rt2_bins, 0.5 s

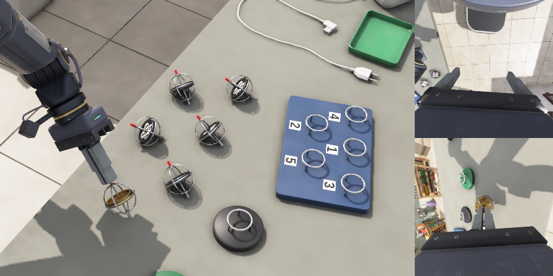R 385 -383 99, -9 -69 -72, -17 72 -67, 4. L 372 -8 310, 0 0 -100, 0 100 0, 110. Camera -130 -923 1080, 54 36 -76, 61 -79 7

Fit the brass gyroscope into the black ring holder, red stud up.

0 130 124 139 144 126 129 254 128 128 128 128 128 128 0
